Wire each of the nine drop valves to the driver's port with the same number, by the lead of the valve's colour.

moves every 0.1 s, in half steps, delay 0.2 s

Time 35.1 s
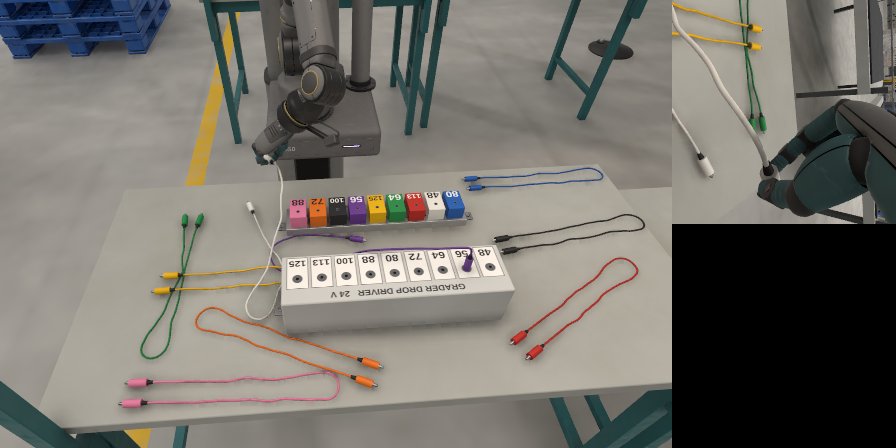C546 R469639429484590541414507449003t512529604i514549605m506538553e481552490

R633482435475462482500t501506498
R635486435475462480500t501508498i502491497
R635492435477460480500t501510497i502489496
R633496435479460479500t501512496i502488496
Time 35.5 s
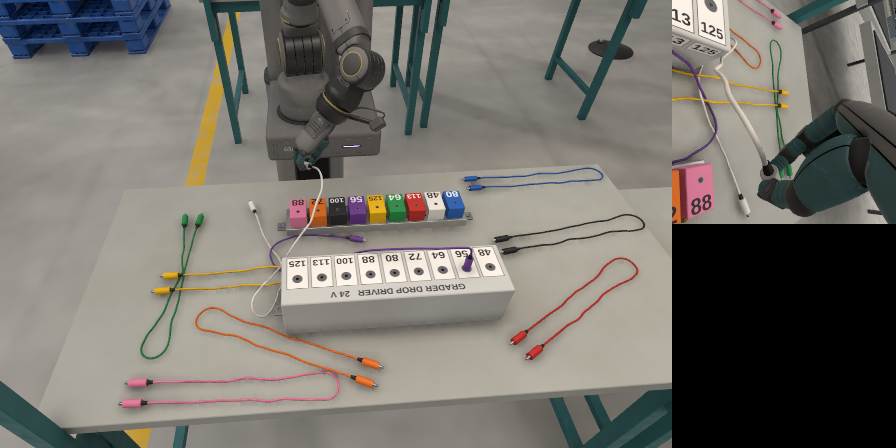C546 R487635420484595527425506434003t512528604i514550605m506538553e483552489

R633498435480460477500t502514495i502486495
R633500435480460475500t502516495i502485494
R633500435482460475500t502516494i502484493
R633502433484460473500
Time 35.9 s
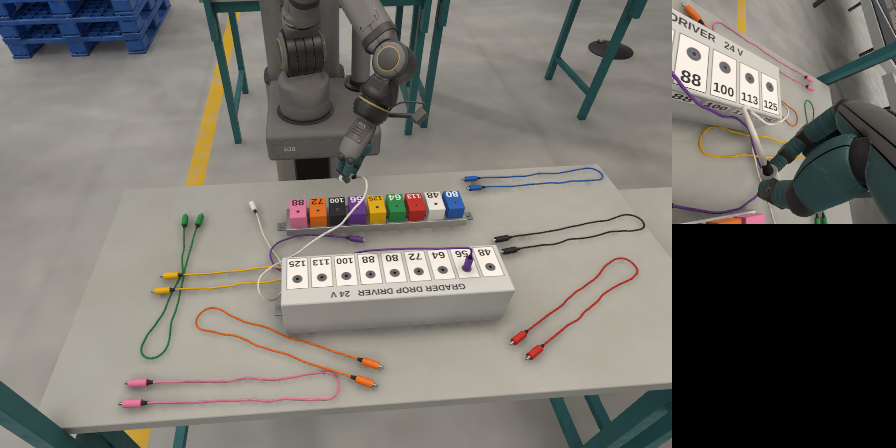C546 R508634409490599513441505419003t512529604i514549605m506538553e486553485

R631504433484460473500
R631506431486460471500
R629508431486460471500
R629508431488460471500e532540442
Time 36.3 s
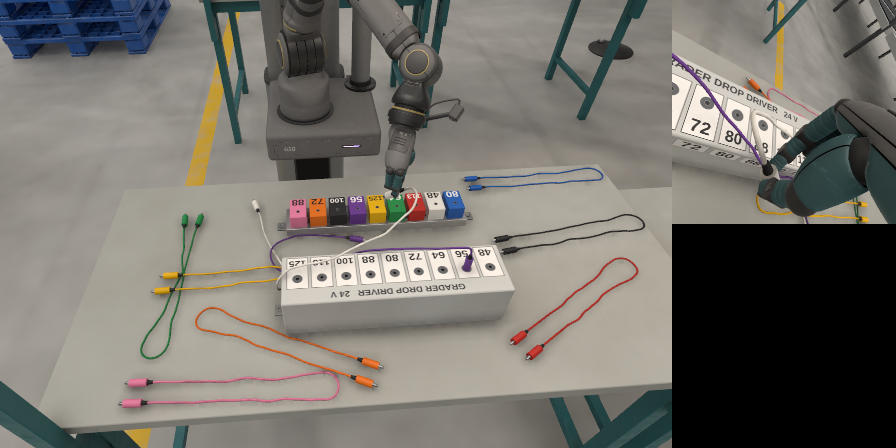C546 R531635398504600502463504407002t512529604i515549605m506538553e491557476

R629512431490460469500e534548438
R629518431492460469500
R625532432492460469500t502517494i501485494
R617548436494460470500
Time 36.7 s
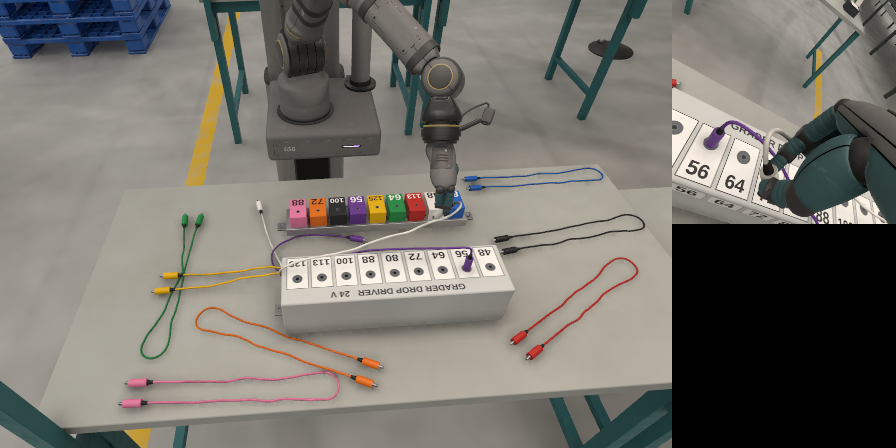C546 R552636387518598499483502401002t512529604i515549605m506538553e496564466

R588560448496468476500
R557564464497478482500
R527548480
Rt502514495i503486495
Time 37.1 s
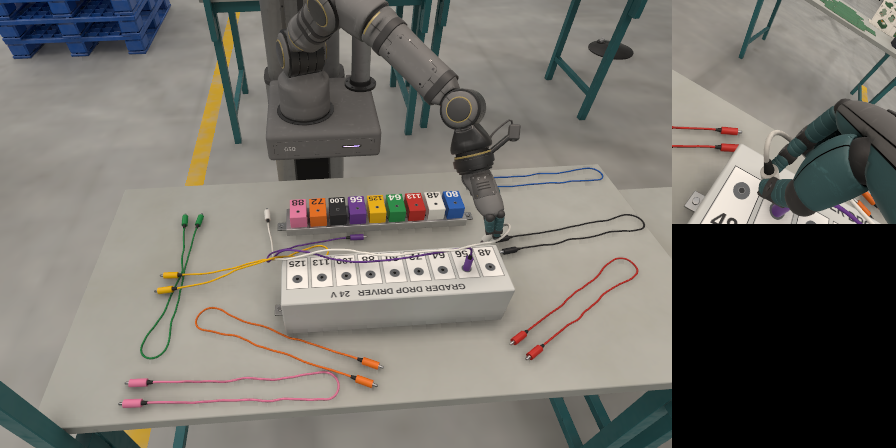C546 R570643378532595502503501400002t512529604i513550605m506538553e499576456

Rt501509497i501491497
Rt501507498i501493498
hold
hold
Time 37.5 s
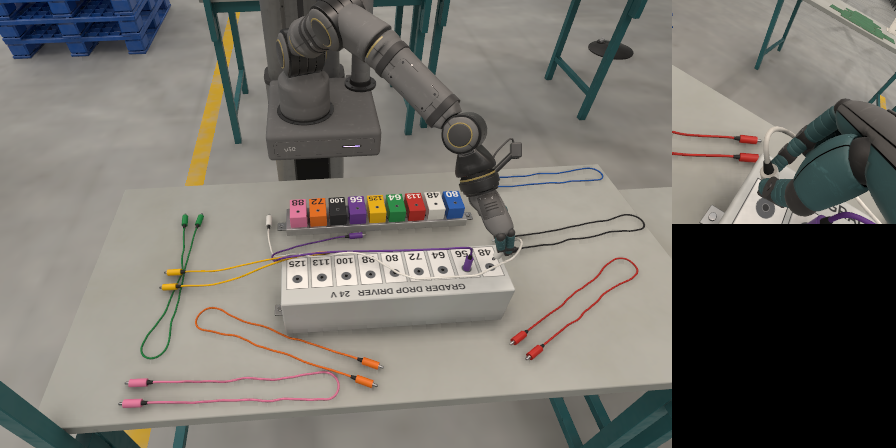C546 R573648376535594503507500400002t512529604i514550605m506538553e500579454

hold
hold
R498504500
R500508500
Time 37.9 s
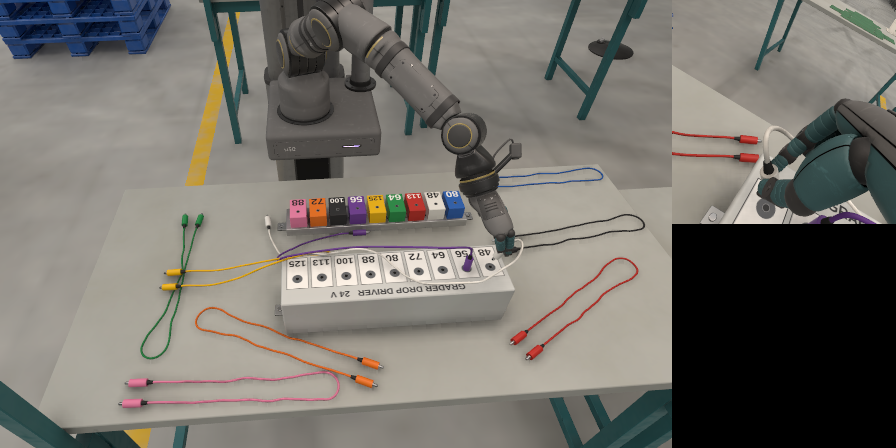C546 R573648376535594502507500400003t513529604i513550605m506538553e500579454

R500512500
R502514498
R500520498
R500524500
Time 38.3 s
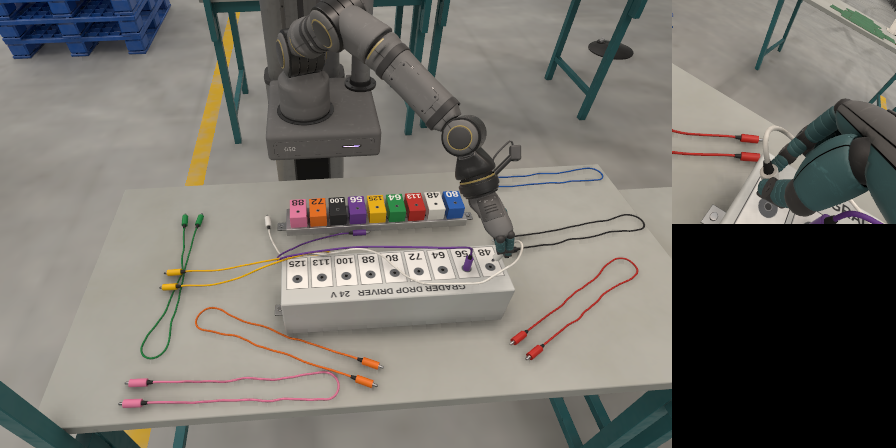C546 R573650376535594502507500400003t513529604i513550605m506538553e500579454

R498522500
R498516500
R498510500
hold
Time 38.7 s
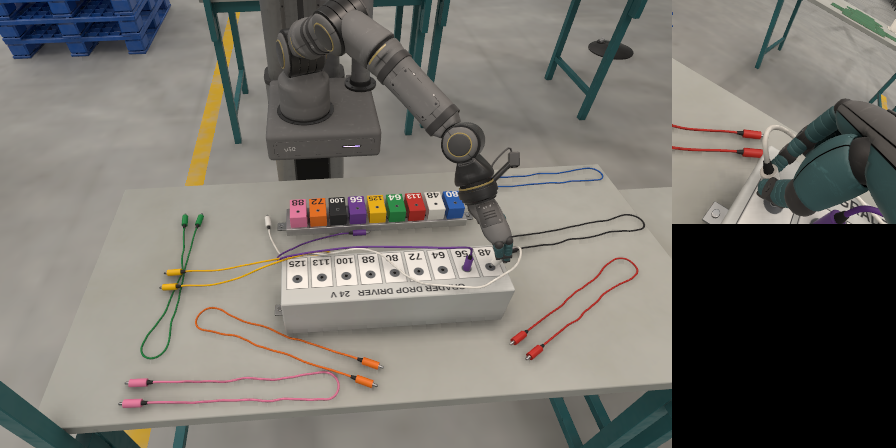C546 R573653376535594502507500400003t513529604i513550605m506538553e501581453

hold
hold
hold
R496500500
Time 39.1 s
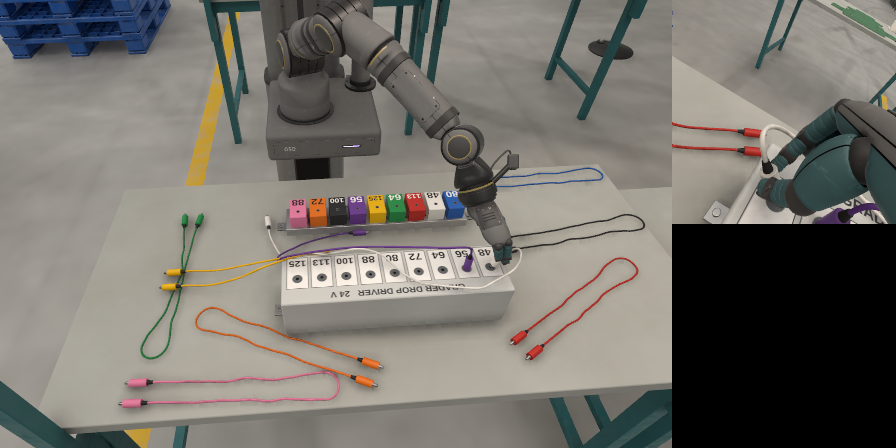C546 R573654376535594502507500400003t513529604i513550605m506538553e501581453

R492500499500500502500
R486498499500500506500
R480496499499500508500
R474496498499500510500t500510497i502491497
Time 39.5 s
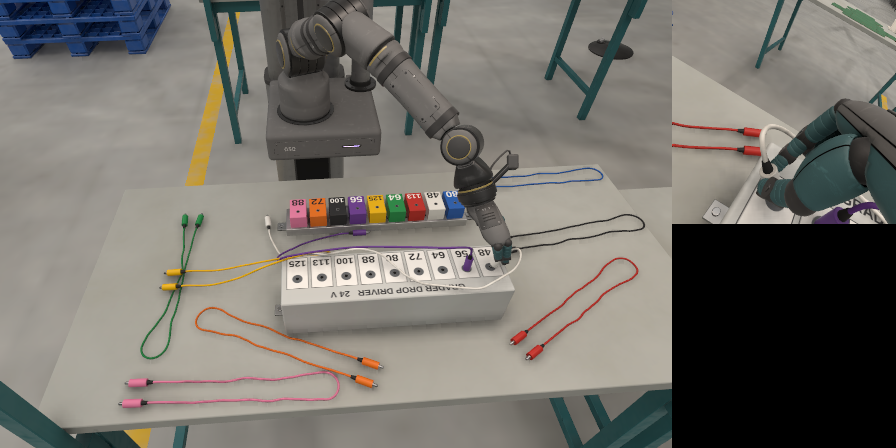C546 R573654376535594502507500400003t513529604i513550605m506538553e501581453

R472498498499500510500t500512496i502489496
R474500498499500510500t500513496i502487496
R478500498t500515495i502486495
R486500499t500516494i502484494
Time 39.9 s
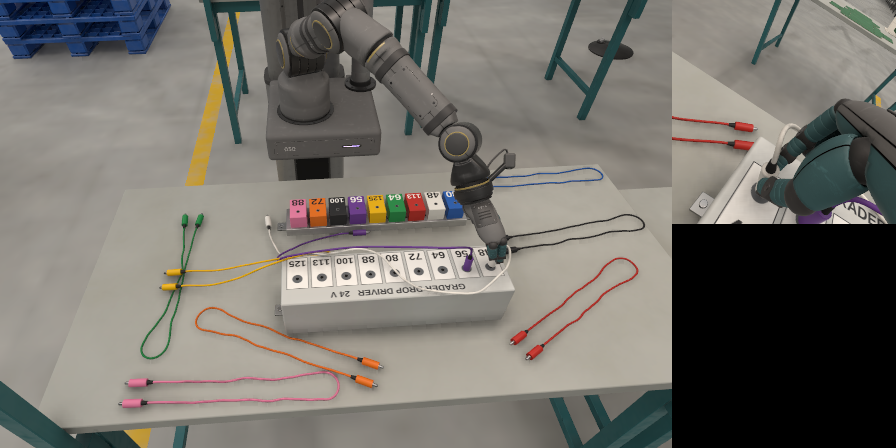C546 R569653376530596502507500400003t514529604i514550605m506538553e500580454

R494500500t501517494i503483493
R502500500
R506498500
R508500501
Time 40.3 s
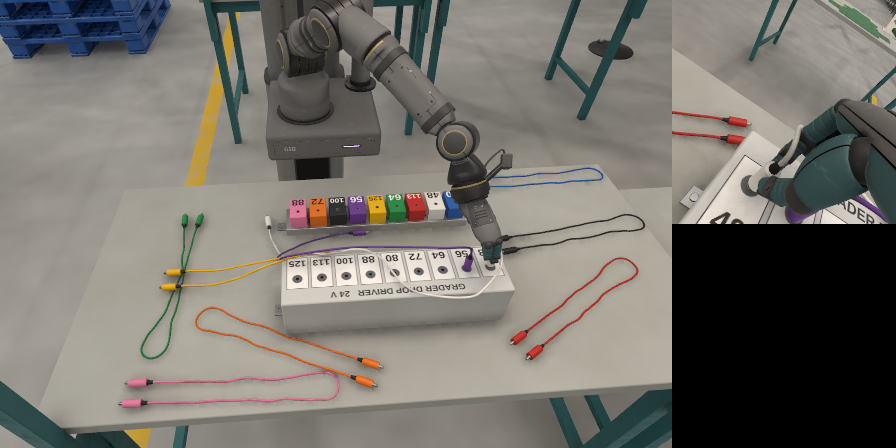C546 R568653376528596502507500400002t513530604i516550605m506538553e500579454

R506500500
R502502500t501512496i498488495
R500506498t501510497i498490496
R498508498t502512496i500488495
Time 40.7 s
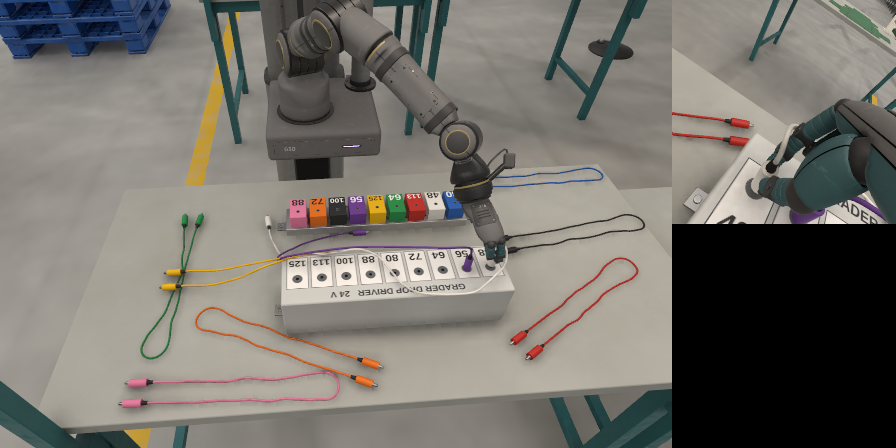C546 R569653376528596502507500400002t512530604i516550605m506538553e501580454

R496510500t502514495i502486495
Rt501516494i502484494
R496508500t500517493i502483493
Rt501517493
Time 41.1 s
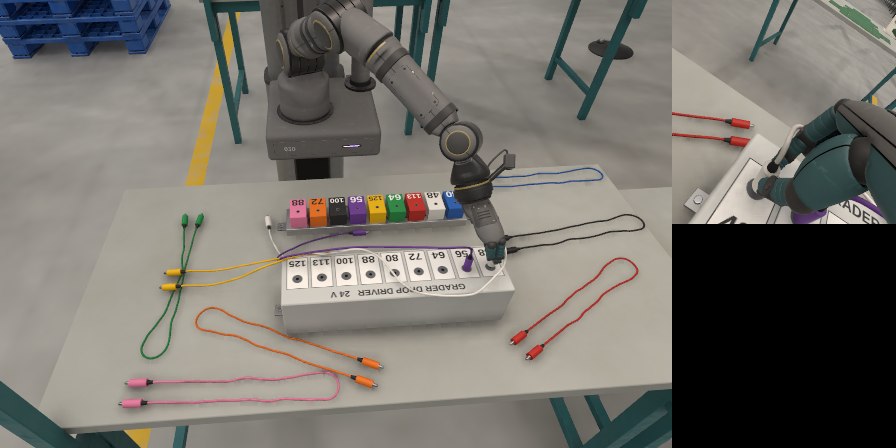C546 R569653376528596502507500400002t513530604i513550605m506538553e501580453

hold
hold
R498504500t502514495i503485494m500500501
Rt500506498i501493498m500498503
R498502500t500496500i500502500m500500505
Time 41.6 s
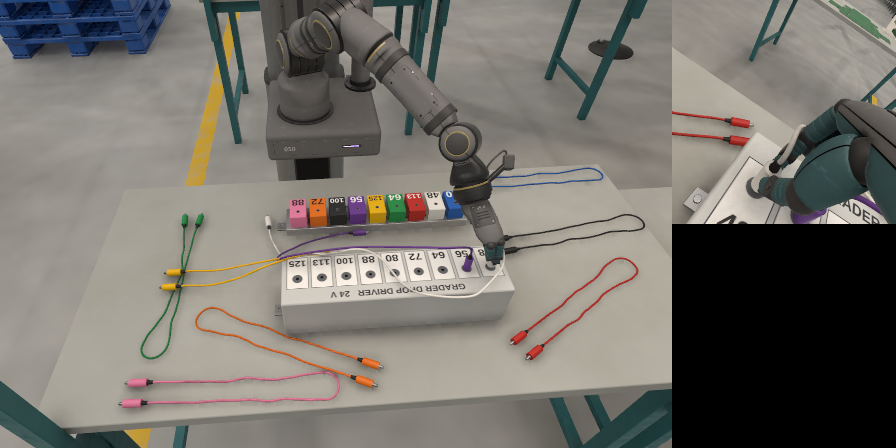C546 R569654376528596501507500400001t513530604i513550605m506538553e501580453

Rt499493500i499506500m500499505
R498500500t499492500i499506500m500500504
hold
Rt500498500m499500502
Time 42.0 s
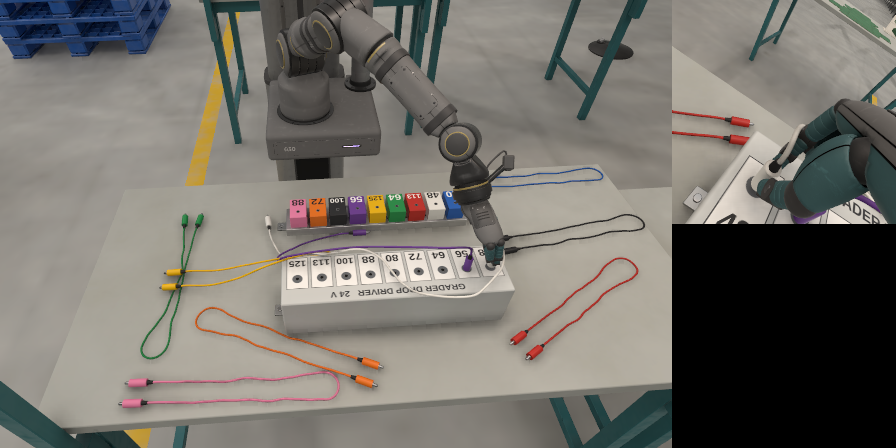C546 R569654376528596502507500400007t513526604i513554605m506537558e501580453

hold
Ri500499500m500500502
Ri500499500m500500502
hold
R502500498m500500502
R504500498502500500500t500501500i500498500m500500501
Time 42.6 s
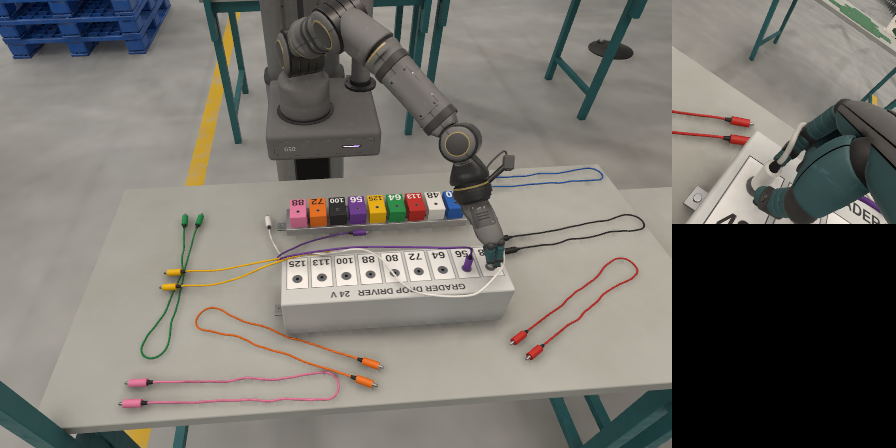C546 R569654376528596502507500400012t512522604i512556605m505536561e501580453

Rt501502500i501497500
Rt501507499i501492498m500500498
Rt500499501i500499500m500500501
Rt500504499i500495499m500500499
